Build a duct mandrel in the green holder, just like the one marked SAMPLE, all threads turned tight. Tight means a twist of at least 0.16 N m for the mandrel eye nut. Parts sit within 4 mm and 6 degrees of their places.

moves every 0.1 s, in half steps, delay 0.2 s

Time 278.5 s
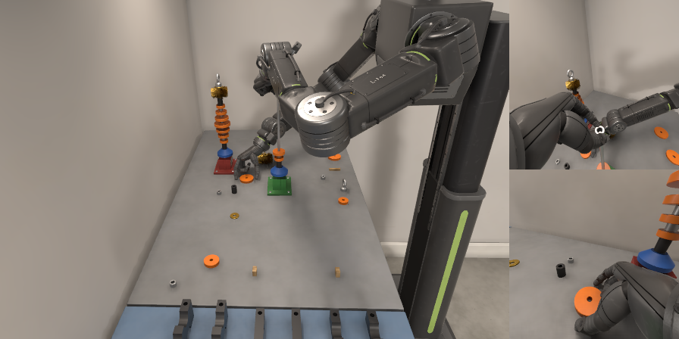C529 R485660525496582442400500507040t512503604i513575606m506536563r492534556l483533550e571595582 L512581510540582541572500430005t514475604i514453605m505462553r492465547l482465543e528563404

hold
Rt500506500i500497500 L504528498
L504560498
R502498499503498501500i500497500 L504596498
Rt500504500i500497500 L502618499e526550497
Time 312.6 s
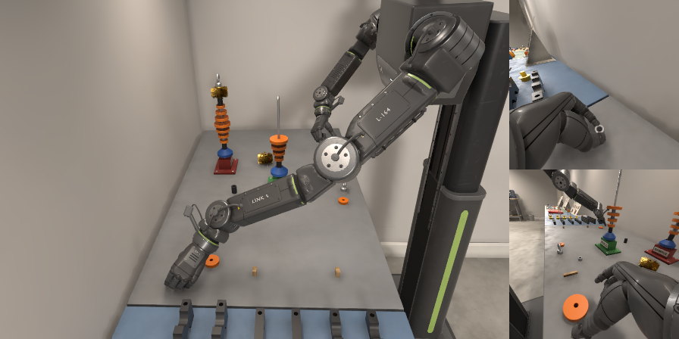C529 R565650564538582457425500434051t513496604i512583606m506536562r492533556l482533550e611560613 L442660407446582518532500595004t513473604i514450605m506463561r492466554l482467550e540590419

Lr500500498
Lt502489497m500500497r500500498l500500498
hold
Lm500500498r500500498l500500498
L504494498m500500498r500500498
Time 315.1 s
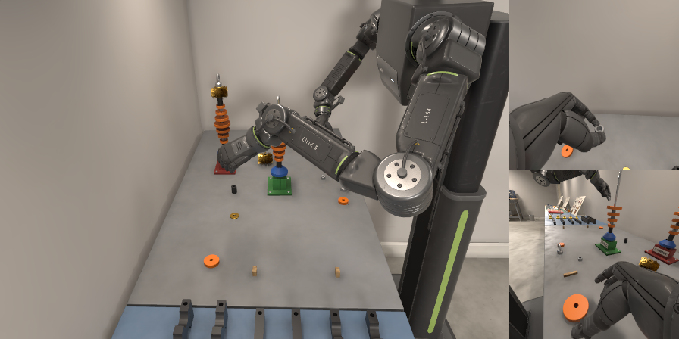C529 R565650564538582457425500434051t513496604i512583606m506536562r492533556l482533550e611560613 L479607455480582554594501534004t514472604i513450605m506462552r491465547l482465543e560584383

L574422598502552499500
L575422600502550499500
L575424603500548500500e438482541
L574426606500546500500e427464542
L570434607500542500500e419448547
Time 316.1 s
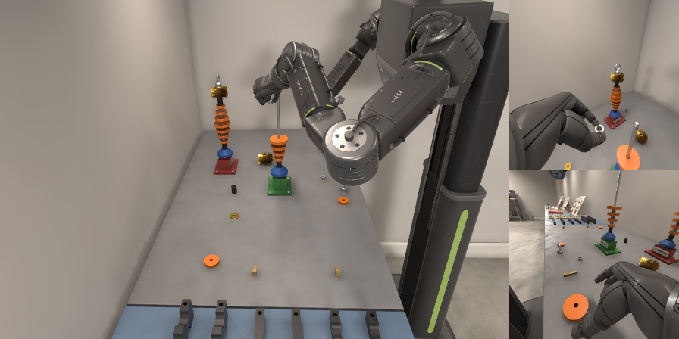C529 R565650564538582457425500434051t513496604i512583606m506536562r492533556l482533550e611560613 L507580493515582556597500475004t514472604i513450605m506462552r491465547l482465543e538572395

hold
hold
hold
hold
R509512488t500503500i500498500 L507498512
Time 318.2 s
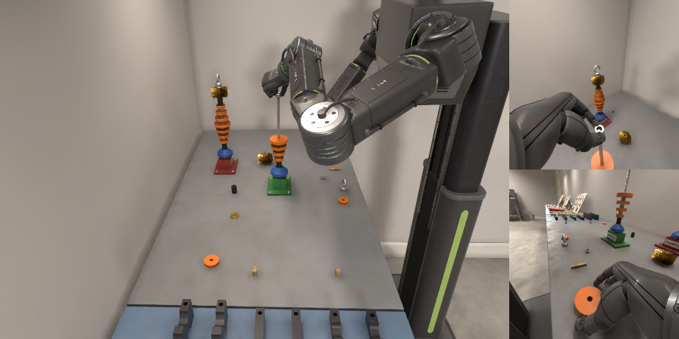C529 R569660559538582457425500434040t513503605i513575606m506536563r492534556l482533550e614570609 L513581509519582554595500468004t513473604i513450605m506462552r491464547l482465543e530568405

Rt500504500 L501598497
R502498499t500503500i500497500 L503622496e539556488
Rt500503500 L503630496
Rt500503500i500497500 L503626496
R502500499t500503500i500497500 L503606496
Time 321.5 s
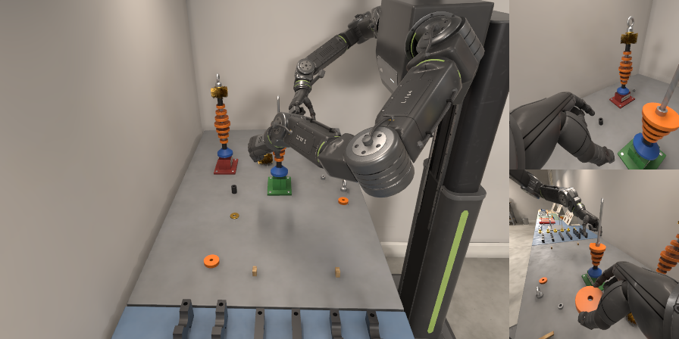C529 R539617547537582455423500437027t512512604i512567605m506537553r491535547l482535543e602555615 L501618480517582555596500471043t513498605i513423606m505463560r491466553l482466548e548572383

R397400458501506502500 L435542374500488500500r500500501
R396398456 L436542375501488502500l501500501
R398398455501504502500 L436542375499486503500e500464484
R404398450500504500500e381514458 L436540375499486503500r500501501e498476492
R419400439e388492461 L435540374498486501500l500501501
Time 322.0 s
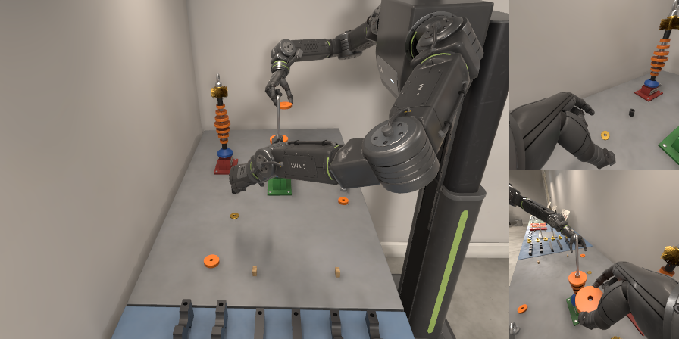C529 R518597539535582455421501439027t512512604i512567605m506537553r491535547l482535543e588569609 L488627455513581557598499479045t513500604i513422606m505463562r491466555l482467549e554565376

R440406428499504503500e397474465 L435542374498486501500
R472426424e426470477 L436542375498488501500
R499448428e451476486 L438546379501488502500
R512470450 L441550389501490502500
L444558403501490502500
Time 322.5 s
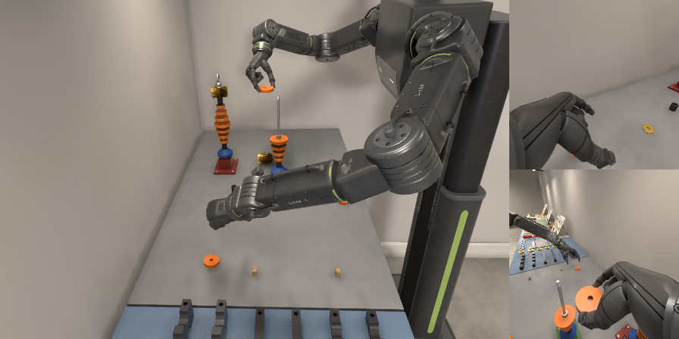C529 R505580526534582454419501441027t512512604i512567605m506537553r491535547l482535543e567569602 L474636430508582557599499488045t513500605i513422606m505463562r491467556l482467551e555565375

L457566434
L473566467
R503500501 L488550491
hold
hold
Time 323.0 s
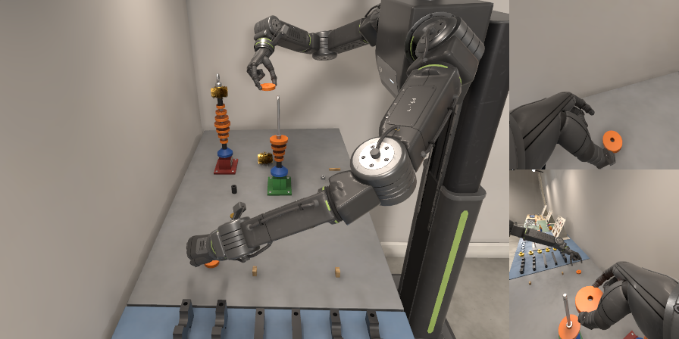C529 R506577521534582454419500441027t512512604i512567605m506537553r491535547l482535543e564567601 L464647415505581558600500492045t513500605i513422606m505463562r491467556l482467551e551577384

hold
L503500501500498500500
hold
hold
hold
hold
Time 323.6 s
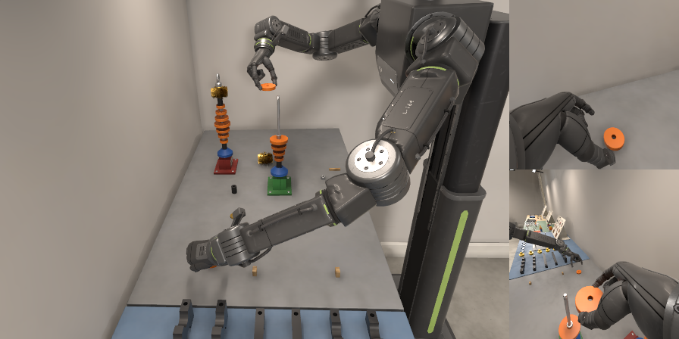C529 R506577521534582454419500441027t512512604i512567605m506537553r491535547l482535543e564567601 L464650415504582558600500493045t513500605i513422606m505463562r491467556l482467551e550580387

L504498503
R504498503
L502498504
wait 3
R517498477
R532500455
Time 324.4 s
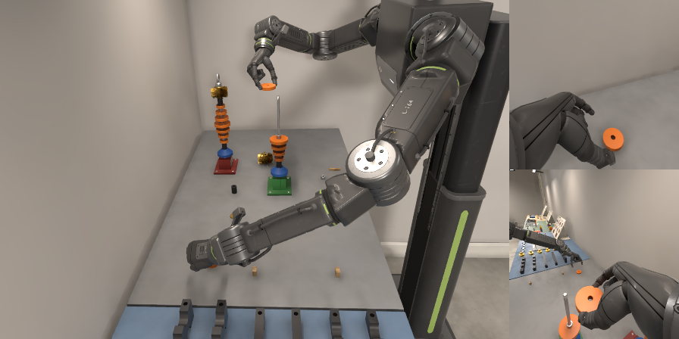C529 R506577522534582454419500441027t512512604i512567605m506537553r491535547l482535543e564567601 L464650415504582558600500493045t513500605i513422606m505463562r491467556l482467551e550580387

R543502440
R543506442
R532508459
R520512478
R509510491
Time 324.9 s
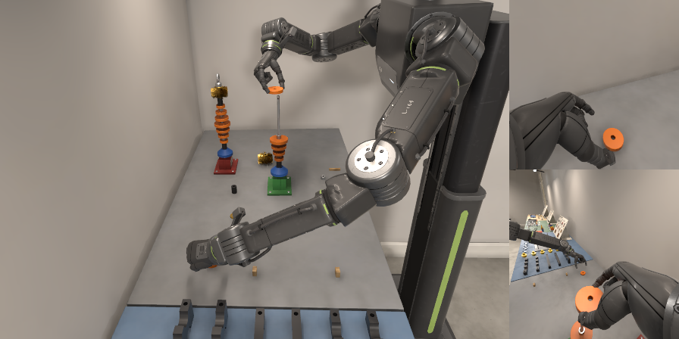C529 R511578514534582454419500441027t512512604i512567605m506537553r491535547l482535543e563568600 L464650415504582558600500493045t513500605i513422606m505463562r491467556l482467551e550580387

R504510498
R503508501
R503508501
R503506501
hold
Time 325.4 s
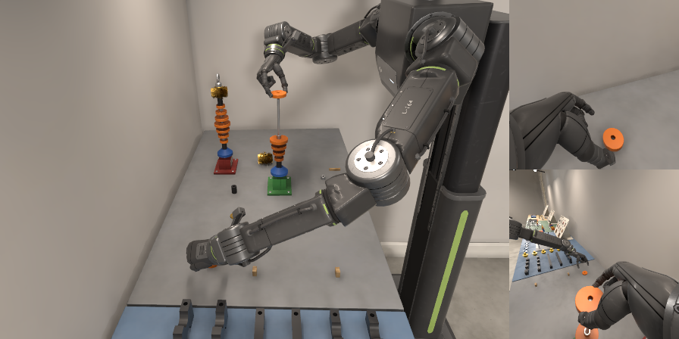C529 R513580511534582454419500441027t512512604i512567605m506537553r491535547l482535543e563570599 L464650415504582558600500493045t513500605i513422606m505463562r491467556l482467551e550580387

hold
hold
hold
R503526501
R503556501
R503590501
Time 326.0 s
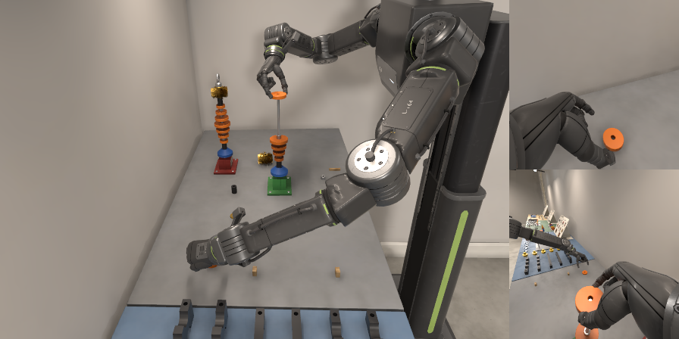C529 R513581511534582454419500441027t512512604i512567605m506537553r491535547l482535543e564570599 L464650415504582558600500493045t513500605i513422606m505463562r491467556l482467551e550580387

R503612501
R503620501
R504614500
R505596502
R504572503
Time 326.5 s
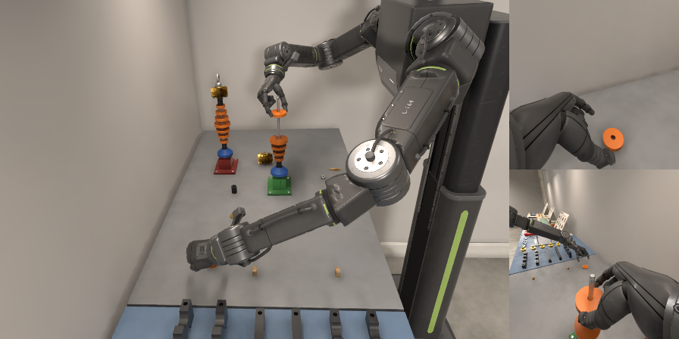C529 R513598511534582453419500441027t512512604i512567605m506537553r491535547l482535543e568576598 L464650415504582558600500493045t513500605i513422606m505463562r491467556l482467551e550580387

R503544501
hold
hold
hold
hold
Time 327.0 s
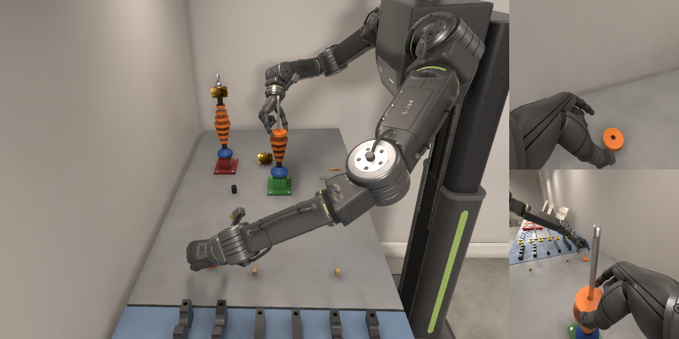C529 R513611511534582453419500441027t512512604i512567605m506537553r491535547l482535543e571581597 L464650415504582558600500493045t513500605i513422606m505463562r491467556l482467551e550580387

Rt501510499i501491499
Rt500503500i500497500
R503500501t500499500i500501500
Rt500499500i500501500
Rt500498500i500502500
Rt500498500i500502500
Rt500494500i500505500m500500502r500500501l500500501
Rt500493500i500506500m500499505r500498503l501498502
Rr500499505l500498504
Rm500500505r500499503l500499503
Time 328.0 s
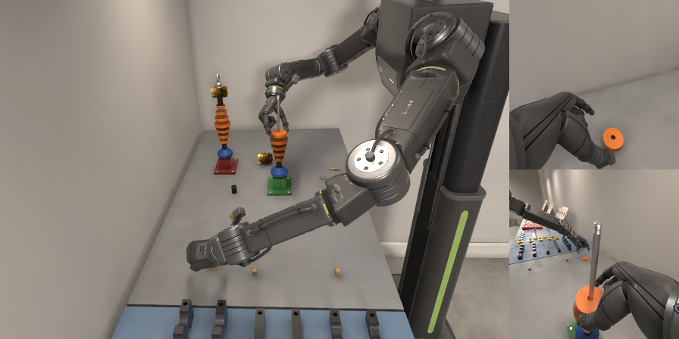C529 R513612511534582454419500441034t512508605i512571605m506537553r491535547l482535543e571581597 L464650415504582558600500493045t513500605i513422606m505463562r491467556l482467551e550580387

Rm500500505r500500502l500500502
R501498502r500500502l500500501
R498496508l500500501
R485494527m500500501r500500502l500500501
R472494549r500500502l501500501
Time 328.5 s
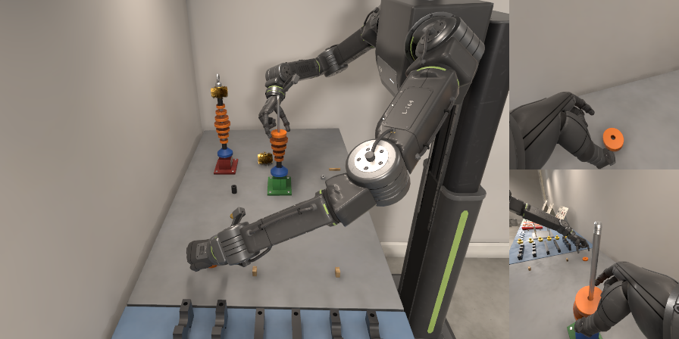C529 R513612511534582454419500441041t512503604i512576605m506536561r491534552l482533547e571581597 L464650415504582558600500493045t513500605i513422606m505463562r491467556l482467551e550580387

R468498579500502500500l501500501
R477506604l501500501
R511524615500506500500r500500501l500500502
R546540609500508500500
R579558591500510500500l500500501
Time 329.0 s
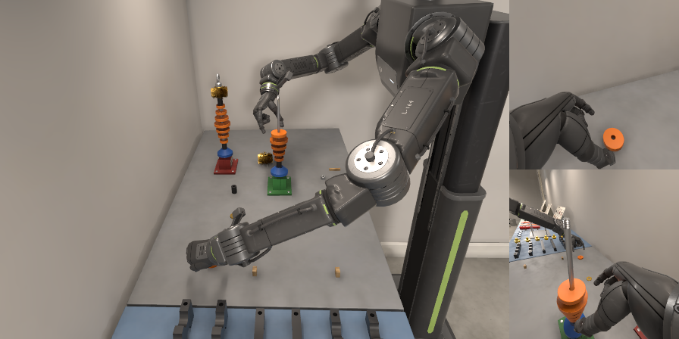C529 R508612522533582453419500442041t512502604i512576605m506536562r491534555l482533549e573578600 L464650415504582558600500493045t513500605i513422606m505463562r491467556l482467551e550580387

R598570567500512500500
R610580538502512499500
R613584515502512499500
R613586490502512499500
R612588471500512500500
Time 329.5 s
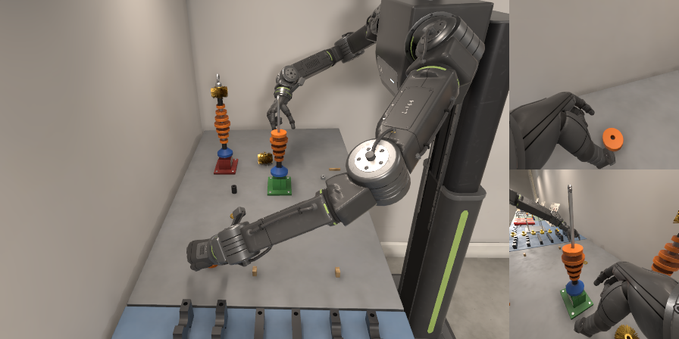C529 R522623539530582451415500448041t512502604i512576605m506536562r491534556l482533550e591570609 L464650415504582558600500493045t513500605i513422606m505463562r491467556l482467551e550580387

R603588455499510498500e531514494
R592584447499508498500
R570576448500506500500
R550564454500504500500
R530544468
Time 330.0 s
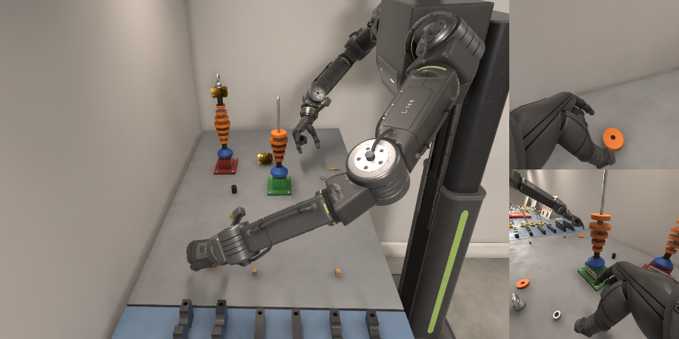C529 R543641534526582449411500455041t512502604i512576605m506536562r491534556l482533550e600570610 L464650415504582558600500493045t513500605i513422606m505463562r491467556l482467551e550580388

hold
hold
hold
hold
hold
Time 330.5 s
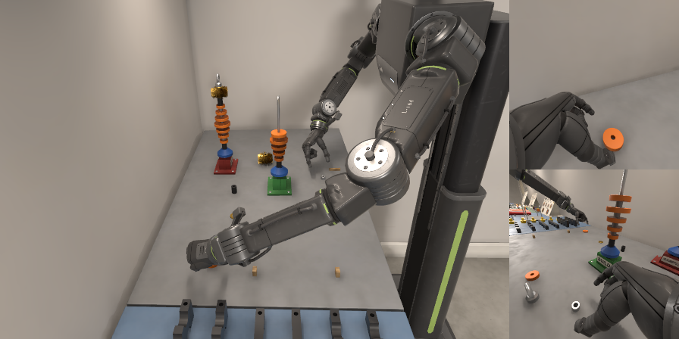C529 R549650527525582448410500456041t512502604i512576605m506536562r491534556l482533550e602576607 L464650415504582558600500493045t513500605i513422606m505463562r491467556l482467551e550580388

R508512489t500504500i500494500
R514526476
R517540468t500504500i500494500
R515544469t500503500i500495500
R513542477501500502500t500503500i500495500
R509536484t500503500i500495500
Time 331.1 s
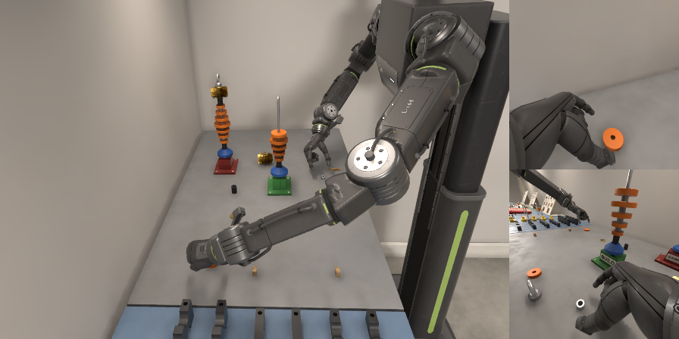C529 R550652525526582449410501456035t512506604i512571605m506536562r491534556l482533550e603580605 L464650415504582558600500493045t513500605i513422606m505463562r491467556l482467551e550580388

R507524492t500504500i500495500 L503498501
Rt500504500i500495500
R502506499t500504500i500495500
Rt500504500i500495500
Rt500505500i500495500
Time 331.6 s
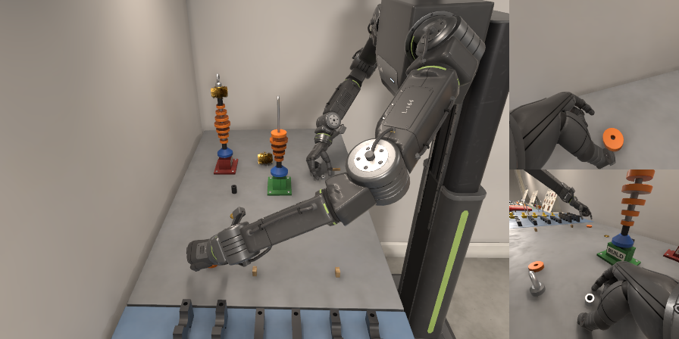C529 R552660521525582449410500456027t512510604i512563605m506536562r491534556l482533550e604585601 L464650415504582558600500493045t513500605i513422606m505463562r491467556l482467551e550580388

Ri500495500
Rt500505500i500495500
Rt500505500i501495500
Rt500505500i501495500
Rt499505500i500495500
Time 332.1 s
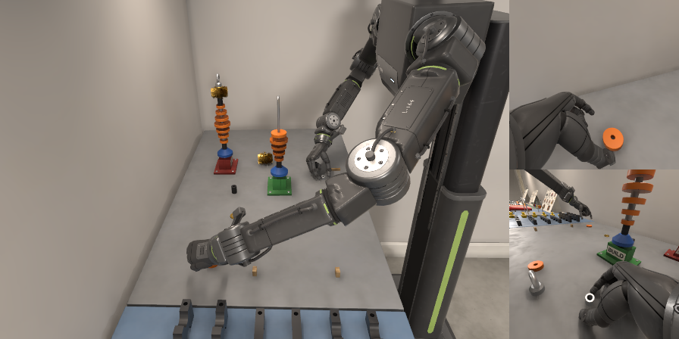C529 R552660521525582449410500456018t513516605i513556605m506536562r491534556l482533550e603585601 L464650415504582558600500493045t513500605i513422606m505463562r491467556l482467551e550580388

Rt499505500i500495500
Rt499506500i500495500
Rt499506500i501494500
Rt499502499i500498499
Rt499506498i501494497r500500499l500500499
